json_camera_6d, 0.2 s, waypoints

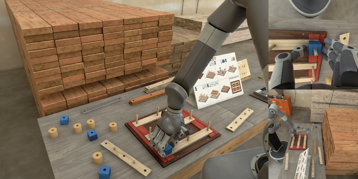R 146 252 876, -9 90 43, -85 16 -51, 47, tips 0 -33 176, 30 42 177, 0 38 179, -30 44 178. Base. Camera 701, 0 -88 -48
{"arm": {"position": [0.146, 0.252, 0.876], "rotation": [0.526, 0.410, -0.745, -0.846, 0.163, -0.508], "gripper": 0.047, "thumb": [0.000, -0.033, 0.176], "index": [0.030, 0.042, 0.177], "middle": [0.000, 0.038, 0.179], "ring": [-0.030, 0.044, 0.178]}, "base": [0.000, 0.000, 0.000]}

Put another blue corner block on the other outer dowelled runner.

{"arm": {"position": [0.146, 0.251, 0.876], "rotation": [0.526, 0.410, -0.745, -0.846, 0.163, -0.508], "gripper": 0.056, "thumb": [0.000, -0.040, 0.176], "index": [0.030, 0.041, 0.178], "middle": [0.000, 0.039, 0.178], "ring": [-0.030, 0.042, 0.178]}, "base": [0.000, 0.000, 0.000]}
